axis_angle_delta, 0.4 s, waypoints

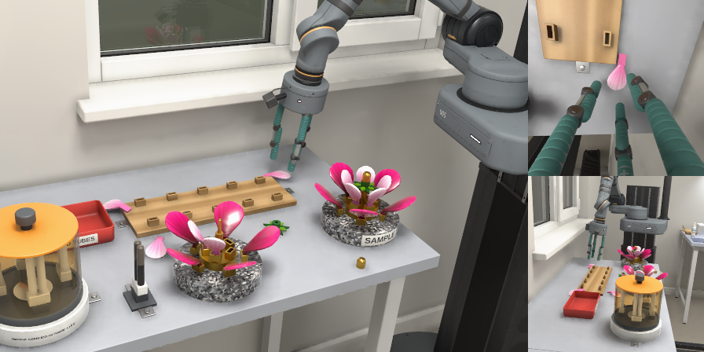R 456 -153 55, 9 -11 -99, 86 -49 13, 49. Base. Camera 950 1155 746, -28 -84 -47, -96 28 7

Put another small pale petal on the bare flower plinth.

position: -0.4 0.3 -0.8; rotation: 0.40 0.00 -0.92 13.3
